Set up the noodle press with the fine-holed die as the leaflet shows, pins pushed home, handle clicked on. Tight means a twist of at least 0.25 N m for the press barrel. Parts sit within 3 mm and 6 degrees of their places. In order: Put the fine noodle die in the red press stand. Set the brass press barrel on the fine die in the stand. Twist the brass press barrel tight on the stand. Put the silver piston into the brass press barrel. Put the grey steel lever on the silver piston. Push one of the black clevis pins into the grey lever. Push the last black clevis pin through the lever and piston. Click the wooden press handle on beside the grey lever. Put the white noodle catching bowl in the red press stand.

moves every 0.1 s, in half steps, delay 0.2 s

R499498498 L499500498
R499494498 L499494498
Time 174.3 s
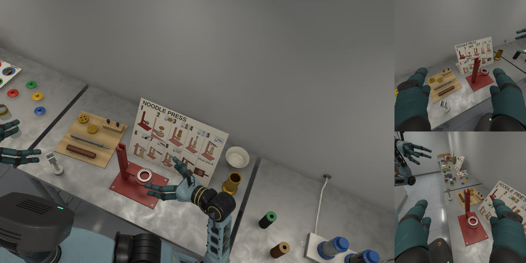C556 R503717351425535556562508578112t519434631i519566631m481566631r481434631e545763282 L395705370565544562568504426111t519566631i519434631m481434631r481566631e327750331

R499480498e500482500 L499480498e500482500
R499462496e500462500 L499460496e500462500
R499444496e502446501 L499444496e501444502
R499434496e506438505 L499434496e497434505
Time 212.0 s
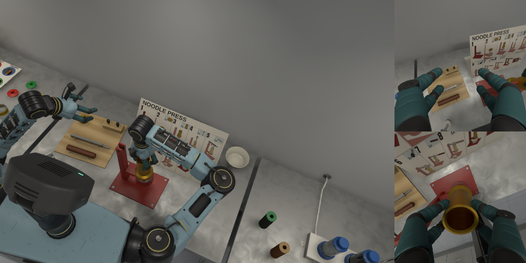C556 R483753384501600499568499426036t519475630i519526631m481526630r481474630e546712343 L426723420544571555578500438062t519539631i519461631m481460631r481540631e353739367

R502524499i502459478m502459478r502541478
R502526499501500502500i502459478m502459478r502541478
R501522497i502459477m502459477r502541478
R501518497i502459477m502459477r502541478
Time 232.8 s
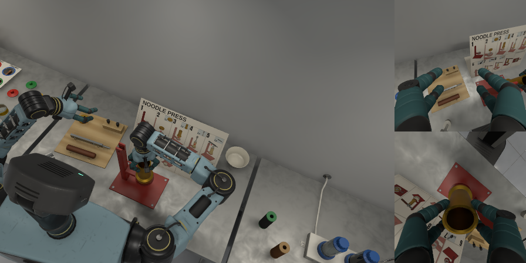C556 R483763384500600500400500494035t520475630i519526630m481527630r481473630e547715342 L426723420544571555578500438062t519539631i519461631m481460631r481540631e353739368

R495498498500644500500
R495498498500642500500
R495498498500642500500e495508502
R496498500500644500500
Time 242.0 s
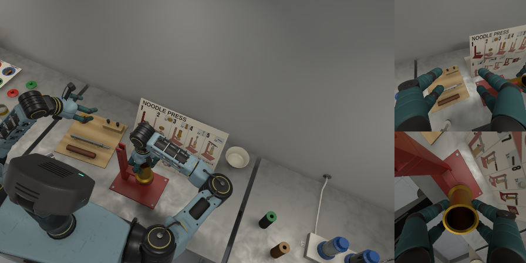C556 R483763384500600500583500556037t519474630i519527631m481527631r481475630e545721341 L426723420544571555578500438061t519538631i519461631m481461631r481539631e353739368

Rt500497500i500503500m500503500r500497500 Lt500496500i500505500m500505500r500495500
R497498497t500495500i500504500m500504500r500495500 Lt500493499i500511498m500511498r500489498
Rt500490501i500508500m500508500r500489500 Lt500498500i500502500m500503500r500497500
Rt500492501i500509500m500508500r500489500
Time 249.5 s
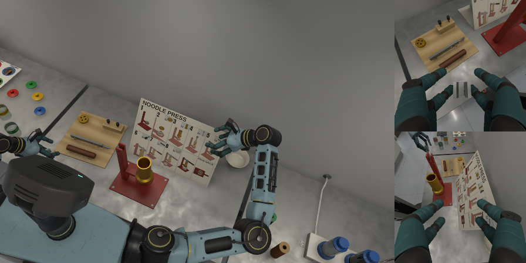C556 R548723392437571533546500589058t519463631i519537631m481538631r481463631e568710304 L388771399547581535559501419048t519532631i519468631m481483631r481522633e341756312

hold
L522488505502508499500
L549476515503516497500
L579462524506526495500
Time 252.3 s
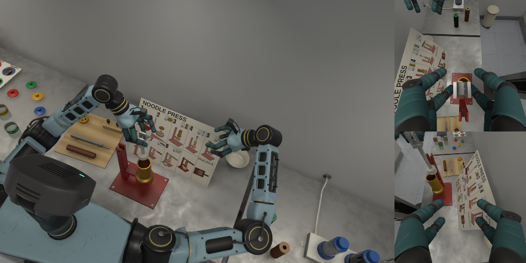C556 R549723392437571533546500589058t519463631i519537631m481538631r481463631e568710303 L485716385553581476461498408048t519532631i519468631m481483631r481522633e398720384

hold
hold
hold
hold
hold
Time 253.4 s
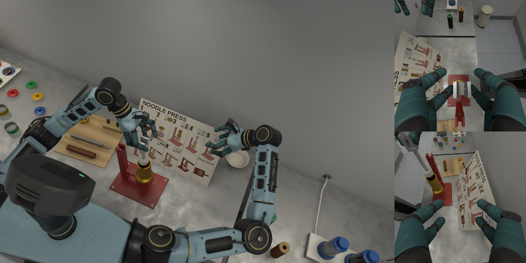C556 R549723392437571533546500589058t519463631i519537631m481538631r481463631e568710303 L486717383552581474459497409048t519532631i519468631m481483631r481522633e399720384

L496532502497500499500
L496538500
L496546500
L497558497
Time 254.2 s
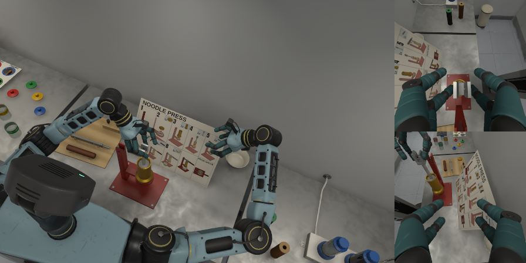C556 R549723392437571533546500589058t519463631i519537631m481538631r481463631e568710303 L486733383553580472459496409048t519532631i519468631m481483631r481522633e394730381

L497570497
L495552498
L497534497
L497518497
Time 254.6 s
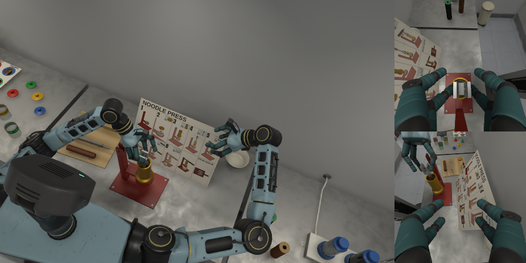C556 R549723392437571533546500589058t519463631i519537631m481538631r481463631e568710303 L486744383553580472459496409048t519532631i519468631m481483631r481522633e392736379

hold
hold
hold
Lm500490500r500513500
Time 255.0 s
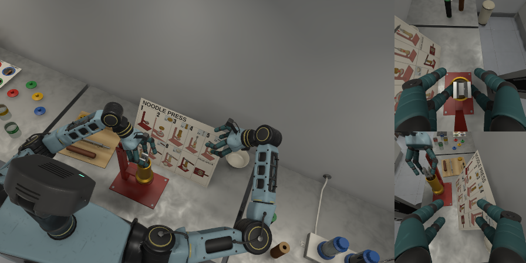C556 R549723392437571533546500589058t519463631i519537631m481538631r481463631e568710303 L486747383553580472459496409048t519532631i519468631m481483631r481522633e391737378

Lm500491499
Lr500514500
Lm500489499r500510499
Lm500494500r500503499
Lm500497501r500499499
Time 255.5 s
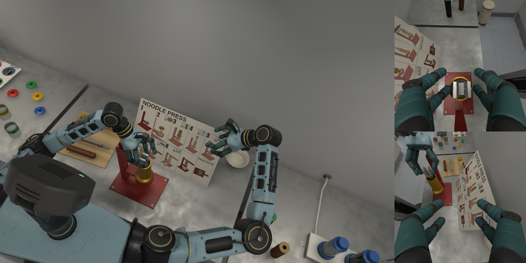C556 R549723392437571533546500589058t519463631i519537631m481538631r481463631e568710303 L486747383553580472459496409048t519532631i519468631m481474630r481535633e391737378

Lr500497499
Lr500498499
Lm500501500
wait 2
L490484502t500501500i500499500m500496500r500499500
L481468506
L470448511m500496500
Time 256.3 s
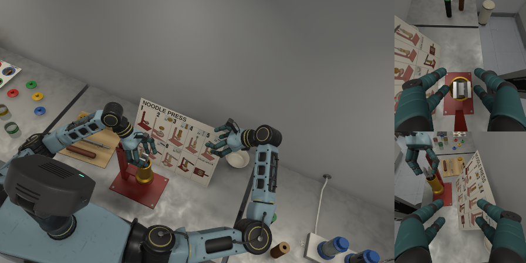C556 R549723392437571533546500589058t519463631i519537631m481538631r481463631e568710303 L486747383553580472459496409048t519532631i519468631m481471631r481534632e391737378

L458438514501500502500
L438434523504498505500
L417440531506496508500
L399460543508494512500
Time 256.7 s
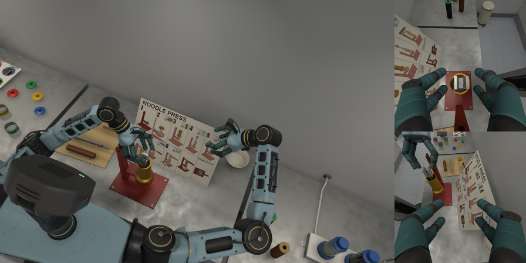C556 R549723392437571533546500589058t519463631i519537631m481538631r481463631e568710303 L481739386553580473459496409049t519533631i519467631m481467631r481533632e389733380

L387482551508494514500e425468509
L386510558507496516500e414468504
L387528562507496515500e412476496
L391546564505496515500
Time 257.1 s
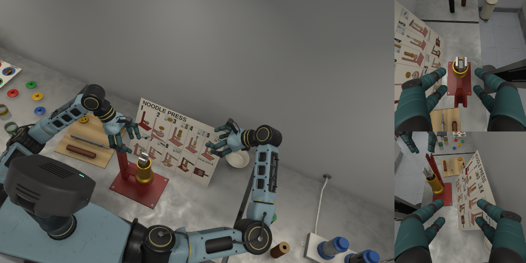C556 R549723392437570533546500589058t519463631i519537631m481538631r481463631e568710303 L466733393549584478462498408049t519533631i519467631m481467631r481533632e377729382

L396558562504498514500
L401568562504498514500
L407574562505498511500
L412582562505498511500
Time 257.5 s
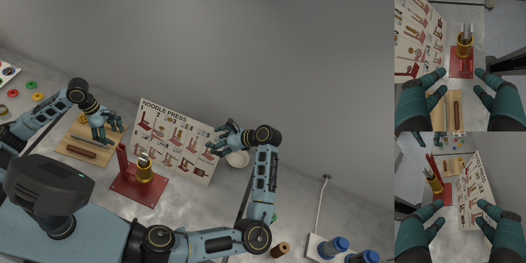C556 R549723392437571533546500589058t519463631i519537631m481538631r481463631e568710303 L449741403543588481464498407049t519533631i519467631m481467631r481533632e365728379

L413586561505498511500
L417590559505498511500
L421594558505498511500
L425596558505496511500
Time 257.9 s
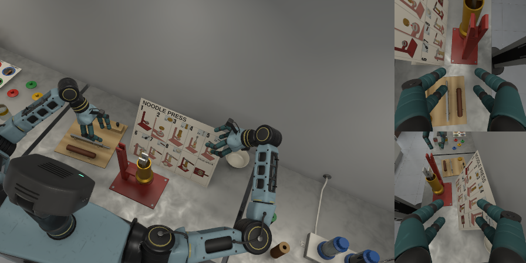C556 R549723392437571533546500589058t519463631i519537631m481538631r481463631e568710303 L435754413538591483465497406049t519533631i519467631m481467631r481533632e358730376

L429598556505496511500
L431602555505496511500
L433604552507498510500
L438606552507498510500
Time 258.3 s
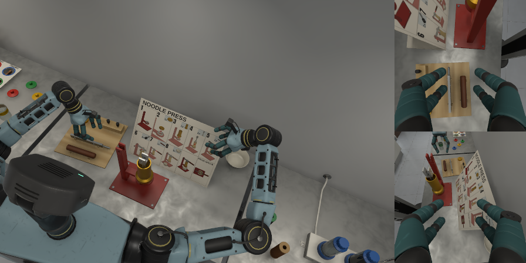C556 R548723392437571533546500589058t519463631i519537631m481538631r481463631e568710303 L423769423533593485466497406049t519533631i519467631m481467631r481533632e356733373

L440608551507496510500
L443610550507496510500
L447610548509496509500
L453600543509496509500
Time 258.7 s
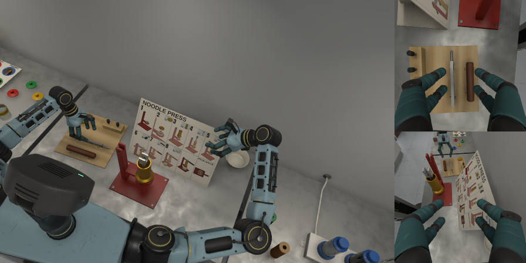C556 R548723392437571533546500589058t519463631i519537631m481538631r481463631e568710303 L413787432528595488468497405049t519533631i519467631m481467631r481533632e358735373

L463584534508496507500
L475556522
hold
hold
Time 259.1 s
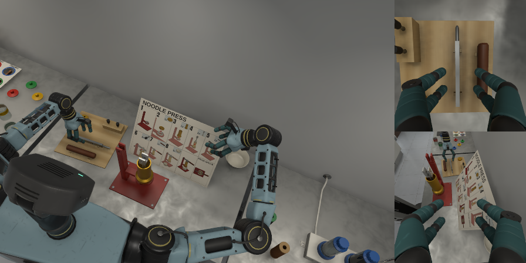C556 R548723392437571533546500589058t519463631i519537631m481538631r481463631e568710303 L406802439524597491469499405049t519533631i519467631m481467631r481533632e363738374

hold
hold
L499498498501500502500
hold
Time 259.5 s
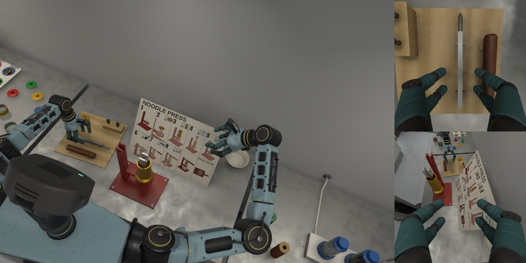C556 R548723392437571533546500589058t519463631i519537631m481538631r481463631e568710303 L405805440524597492470500405049t519533631i519467631m481467631r481533632e363738374

hold
L501506497t500495500i500505500m500505500r500495499
L501512497502500499500
L501520497t500495500i500505500m500505500r500495500
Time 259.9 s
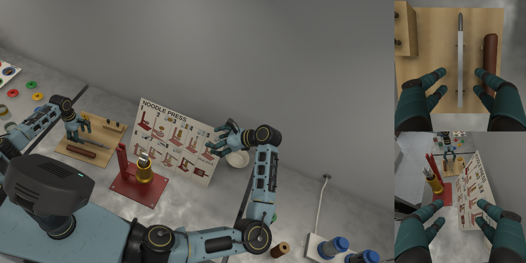C556 R548723392437571533546500589058t519463631i519537631m481538631r481463631e568710303 L405805440523597492470500405048t519532631i519468631m481468631r481533631e364738374

L499524498t500495500i500505500m500505500r500495500
L499526498t500497499i500505499m500505499r500495499
L499524498t500488497i500519495m500519495r500481495
L499520498t500496499i500506499m500506499r500494499
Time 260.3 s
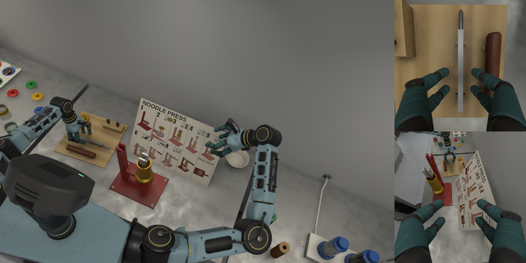C556 R548723392437571533546500589058t519463631i519537631m481538631r481463631e568710303 L405809440523597493470500405036t519526631i519474631m481474631r481526631e365739374

L498516496t500502501i500497501m500497501r500502501
L498510496
hold
hold
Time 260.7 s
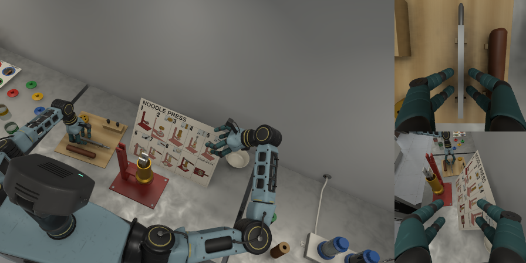C556 R548723392437571533546500589058t519463631i519537631m481538631r481463631e568710303 L405812440523597493470500405030t519524631i519478630m481478631r481522630e366740373

Li500499500r500503500
Lr500503501
Lm500497501r500504501
Lt500495500i500505500m500503501r500497501
Lm500504500
Lt500495500m500505500r500496500
Lt500495500i500505500m500506500r500495500
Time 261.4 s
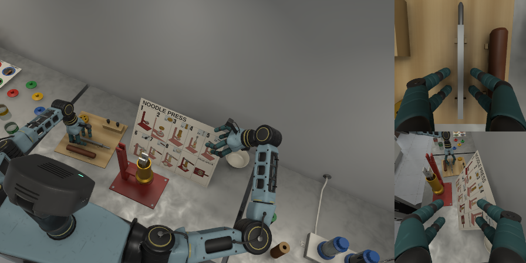C556 R549723392437571533546500589058t519463631i519537631m481538631r481463631e568710303 L405811440523597493470500405030t519523631i519477631m481476631r481524631e366740373

Lt500495500i500504500m500505500r500495500
Lt500495500i500504500m500505500r500495500
Lt500495500i500504500m500505500r500495500
Lt500495500i500504500m500505500r500494500
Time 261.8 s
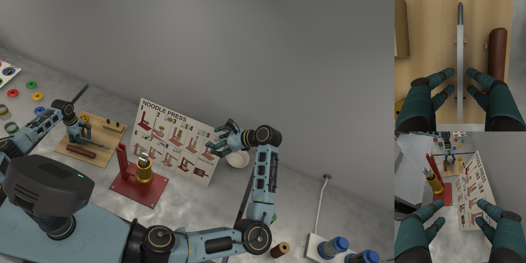C556 R549723392437571533546500589058t519463631i519537631m481538631r481463631e568710303 L405811440523597493470500405018t519517631i519482631m481482631r481521631e366740374

Lt500495500i500504500m500505500
Lt500495500i500504500m500505500r500494500
Lt500497500i500504500m500505500r500494500
Lt500501500i500505501m500500499r500494500
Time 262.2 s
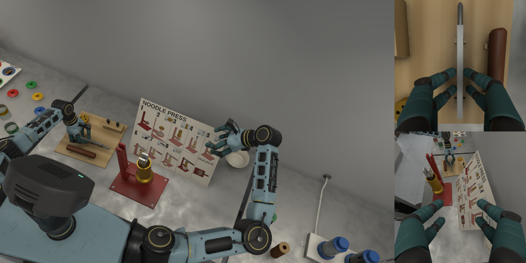C556 R549723392437571533546500589058t519463631i519537631m481538631r481463631e568710303 L405811439523597493470500405009t519511631i519486631m481487631r481518632e366740374

Li500499500r500494499
Lt500500499r500494499
Li500499499
Li500502499r500499499
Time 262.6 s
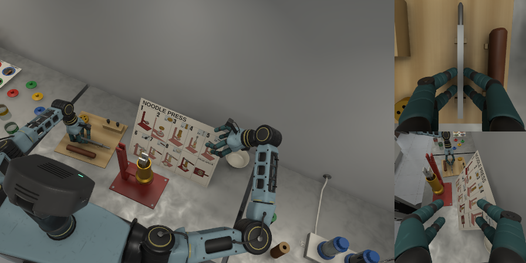C556 R549723392437571533546500589058t519463631i519537631m481538631r481463631e568710303 L405811440523597493470500405008t519512632i519488632m481488631r481513631e366740374

Lt500489495i500519492m500516493r500484492
Lt500478489i500533481m500531482r500469481
Lt500472482i500540469m500539471r500460470
Lt500473483i500539470m500537472
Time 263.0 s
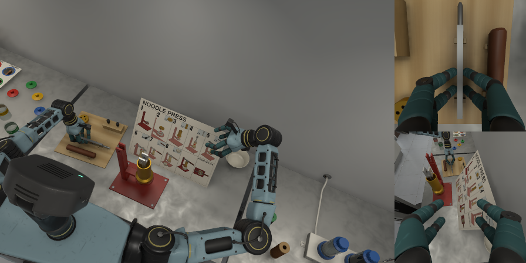C556 R549723392437571533546500589058t519463631i519537631m481538631r481463631e568710303 L405812440523597493470500405005t519510630i519489631m481489630r481511630e366740374

Lr500462471
hold
hold
L497490499
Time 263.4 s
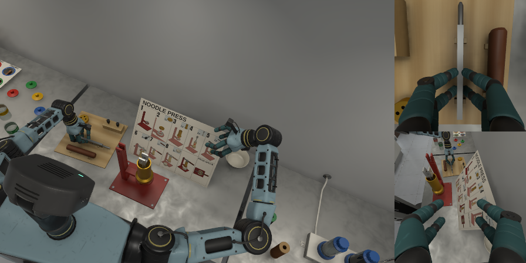C556 R549723392437571533546500589058t519463631i519537631m481538631r481463631e568710303 L405812440523597493470500405003t519509630i519490630m481490630r481509630e366740373

L497476499
L498460496t500479488i500533477m500531479r500468478
L500448496500500500500i500533478m500531480r500468479
L499446494t500477486i500536474m500534476r500465475
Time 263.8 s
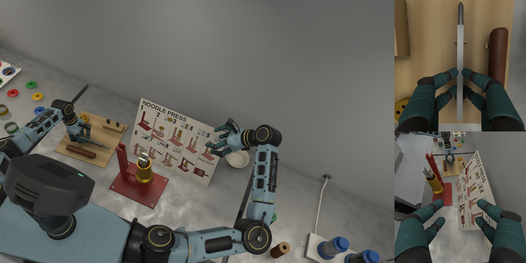C556 R548723393437571533546500589058t519463631i519537631m481538631r481463631e568710303 L405810440523597493470500405003t519509630i519490630m481490630r481509630e365739373

L498450496t500474484i500539470m500537472r500462471
L498466496
hold
hold
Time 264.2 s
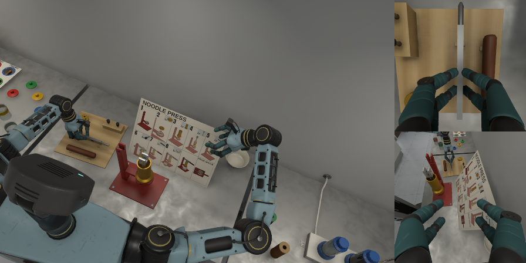C556 R548723392437571533546500589058t519463631i519537631m481538631r481463631e568710303 L405802439523597493470500405003t519509630i519490630m481490630r481509630e362738373

hold
L499496498
hold
L501492497
L512474492499500498500
L527450486
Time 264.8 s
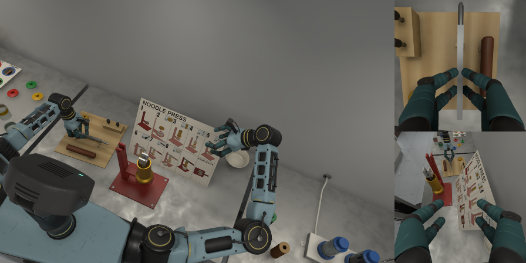C556 R548723392437571533546500589058t519463631i519537631m481538631r481463631e568710303 L405801439523597493470500405003t519509630i519490630m481490630r481509630e362737373

L545422478500500496500
L558402472
L566390466500500496500
L571384464500500496500
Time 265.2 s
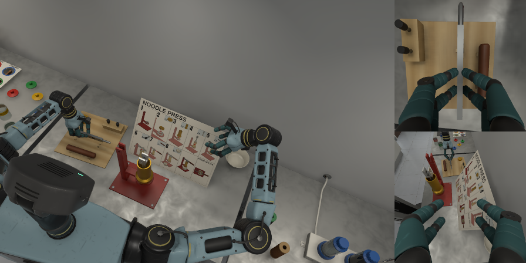C556 R548723392437571533546500589058t519463631i519537631m481538631r481463631e568710303 L410793437524597493470501405003t519509630i519490630m481490630r481509630e360736373

L574384460499500494500e510476517
L574388456499502494500e515476519
L577390452499502494500e522476521
L577392448499502494500e530478522
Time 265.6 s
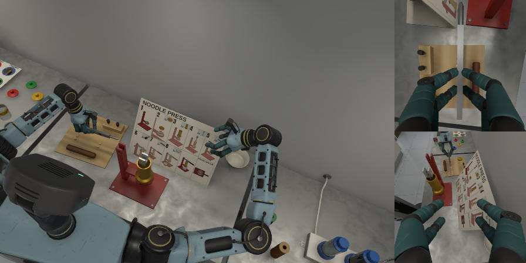C556 R548723392437571533546500589058t519463631i519537631m481538631r481463631e568710303 L422776432526596494470502405003t519509630i519490630m481490630r481509630e361733375

L579394442e537478523
L580396440499502494500e541478523
L581400437e544474524
L582406433500504496500e540462526
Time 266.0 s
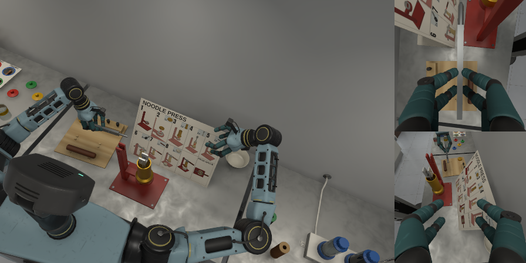C556 R548723392437571533546500589058t519463631i519537631m481538631r481463631e568710303 L434759424528596494470503405003t519509630i519490630m481490630r481509630e365729379

L584410427500504496500e543454527
R497498497 L583416421500504496500e540446526
L585424416498506496500e550450524
L587434410499506498500e562456520
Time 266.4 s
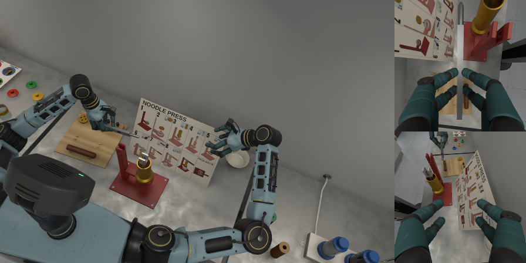C556 R549723392437571533546500589058t519463631i519537631m481538631r481463631e568710303 L448744414530595494468504405003t519509630i519490630m481490630r481509630e372723383

L588448403499508503500e563450518
L585468402498508505500e572456514
L570496412496508511500e567472507
L553520428496508515500
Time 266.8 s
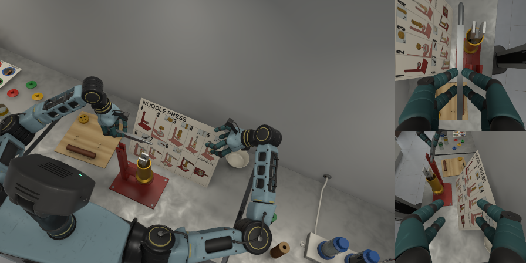C556 R548723392437571533546500589058t519463631i519537631m481538631r481463631e568710303 L463734400530595493465504406003t519509630i519490630m481490630r481509630e381715386

L529524452
L513516475
hold
hold
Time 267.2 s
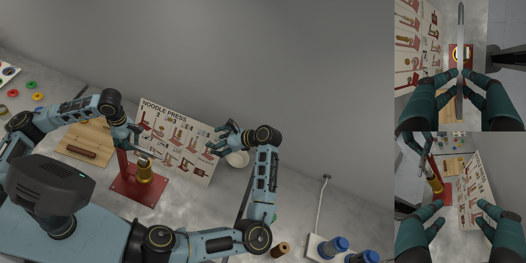C556 R549723392437571533546500589058t519463631i519537631m481538631r481463631e568710303 L471737389522597490461499408003t519509630i519490630m481490630r481509630e389714386

hold
hold
L497510499
L497520499t500475485i500539469r500463472
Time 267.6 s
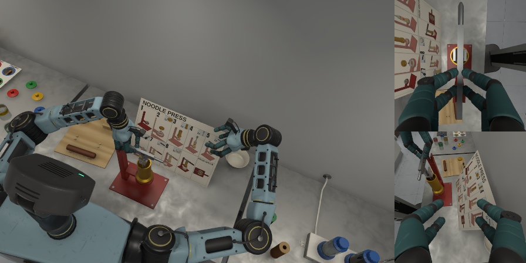C556 R548723392437571533546500589058t519463631i519537631m481538631r481463631e568710303 L471737389522597490461499408003t519509630i519490630m481490630r481509630e389714386

L496528500
L496530500
L497528499
L497526499
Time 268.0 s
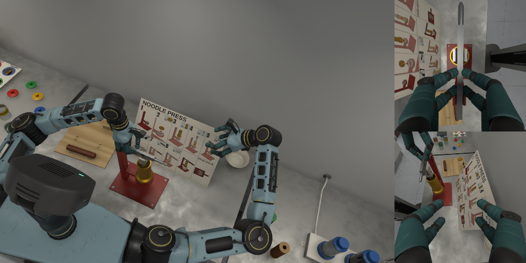C556 R549723392437571533546500589058t519463631i519537631m481538631r481463631e568710303 L471741389522597490461499408003t519509630i519490630m481490630r481509630e388716386

L497526497
L497524497
L497522497
L497518497
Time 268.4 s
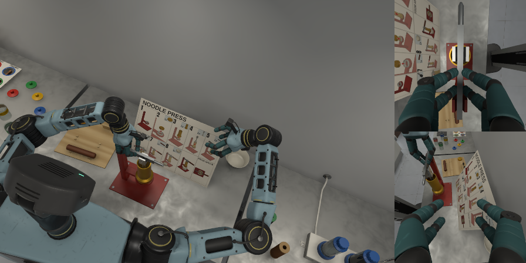C556 R549723392437571533546500589058t519463631i519537631m481538631r481463631e568710303 L471746389522597490461499408003t519509630i519490630m481490630r481509630e387719385

hold
hold
hold
hold
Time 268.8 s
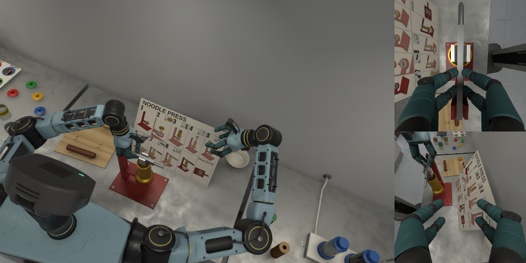C556 R549723392437571533546500589058t519463631i519537631m481538631r481463631e568710303 L471749389522597490461499408003t519509630i519490630m481490630r481509630e387720385

L497500499t500486494i500523488m500521489r500479489
Lt500499500i500499500m500501500r500501500
Lt500502500i500498500m500498500r500502500
Lt500504500i500496500m500496500r500504500
Lt500508500i500492500m500492500r500508500
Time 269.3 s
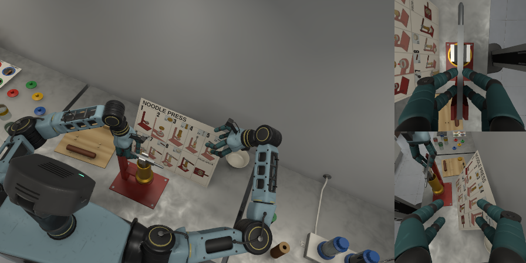C556 R548723392437571533546500589058t519463631i519537631m481538631r481463631e568710303 L471749389522597490461499408007t519511631i519488631m481488631r481511630e387720385

Lt500510500i500491500m500490500r500510500
Lt500507500i500493500m500494500r500507500
Li500497500
Lt500500501m500499501r500501501
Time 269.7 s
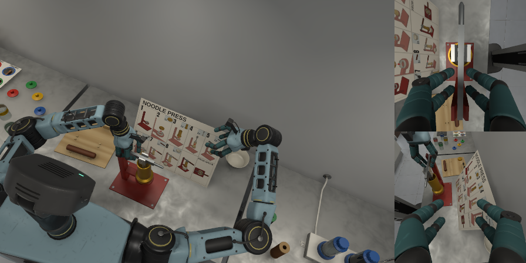C556 R549723392437571533546500589058t519463631i519537631m481538631r481463631e568710303 L471749389522597490461499408024t519521630i519480631m481480630r481520630e387720385

hold
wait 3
L497482497t500503500i500497500m500497500r500503500
L497462497
L493436503501498497500
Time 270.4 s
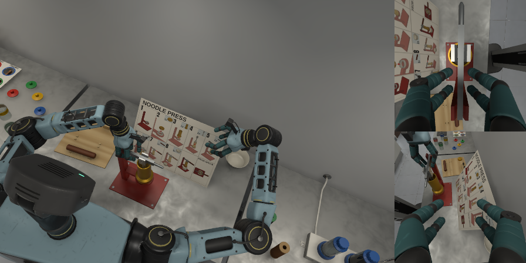C556 R549723392437571533546500589058t519463631i519537631m481538631r481463631e568710303 L471749389522597490461499408025t519521631i519479631m481479631r481521631e387720385

L484422514501492493500
L466426542502482484500
L443442569502472475500
L431470595501464469500
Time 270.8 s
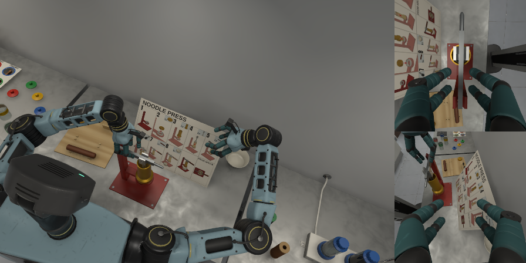C556 R549723392437571533546500589058t519463631i519537631m481538631r481463631e568710303 L470739390525596491463501407031t519524631i519476631m481476631r481524631e386716386

L423500607503460468500
L423526611504458470500
L427544610505458472500e409534469
L429556606505458472500
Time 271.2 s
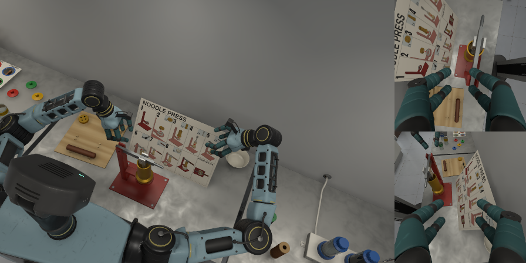C556 R548723392437571533546500589058t519463631i519537631m481538631r481463631e568710303 L461735405541591498482506402031t519524631i519476631m481476631r481524631e371720384

L432564603506458473500
L434574602506458473500
L437580599504460474500
L440586595505460476500
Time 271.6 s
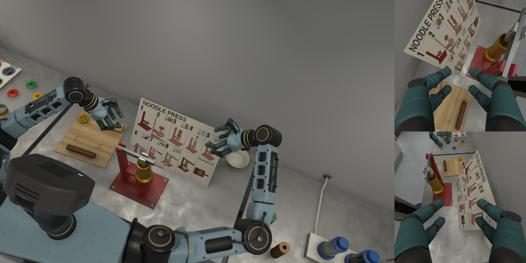C556 R549723392437570533546500589058t519463631i519537631m481538631r481463631e568710303 L450743423554584510506508401031t519524631i519476631m481476631r481524631e359725378

L443592593506460475500
L446598590506458475500
L451602586506458475500
L455608580506458475500
